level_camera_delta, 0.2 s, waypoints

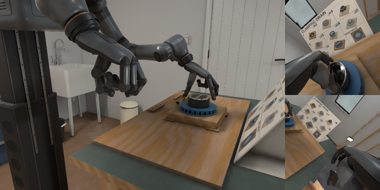R -48 114 389, 0 100 0, 96 -1 -27, 9, tips 17 29 107, 25 64 109, 6 44 75, -13 40 67. L 226 213 756, 1 100 -2, -94 2 33, 95, tips 17 9 123, 29 -102 125, 6 -102 125, -13 -41 66. Base. Camera 319, 0 27 96, 100 0 0

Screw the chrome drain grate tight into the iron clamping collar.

R500500500500500500501t500500500i500500500m500500500r500500500 L499499499500441499500t500500500i500499500m500501500r500500499 B500500500
